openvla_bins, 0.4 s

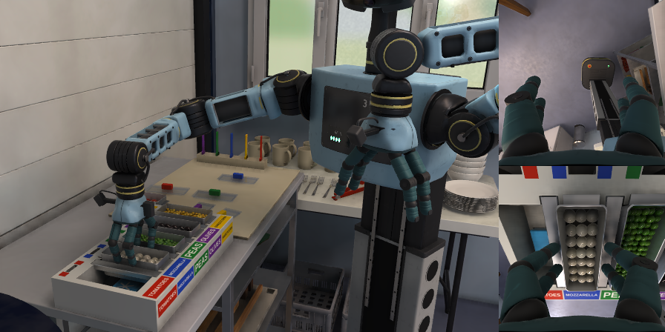R -257 189 1077, -1 95 32, 32 -30 90, 62, tips 18 -39 131, 19 39 131, -19 39 131, -19 -39 131. L 206 48 752, -1 95 32, -66 -24 71, 112, tips 19 66 131, 19 -66 131, -19 -66 131, -19 66 131. Base. Camera 619, 1 -95 -32

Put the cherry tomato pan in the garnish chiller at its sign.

117 97 180 128 128 128 147 128 127 128 128 128 128 128 128 128 128 128 128 128 128 128 128 128 128 255 128 128 128 128 128 128 128 128 128 128 128 128 128 128 128
